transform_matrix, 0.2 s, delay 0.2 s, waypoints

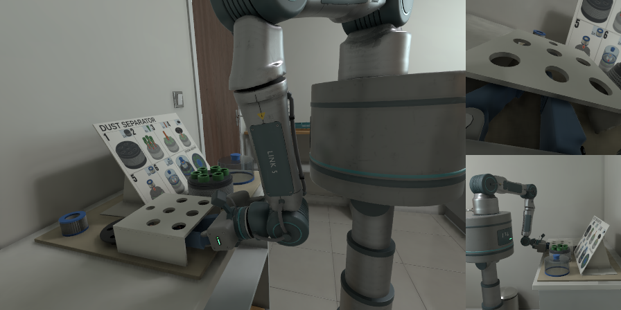R 316 421 892, 91 33 -25, 34 -94 1, 18. Base. Camera -93 702 1177, 63 -74 -23, -77 -64 -6
matrix: 0.230 0.337 0.913 0.316 0.089 -0.941 0.325 0.421 0.969 0.006 -0.246 0.892; gripper: 0.018
base: 0.000 0.000 0.000

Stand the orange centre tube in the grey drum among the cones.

matrix: 0.229 0.351 0.908 0.282 0.091 -0.936 0.339 0.409 0.969 0.005 -0.246 0.895; gripper: 0.013
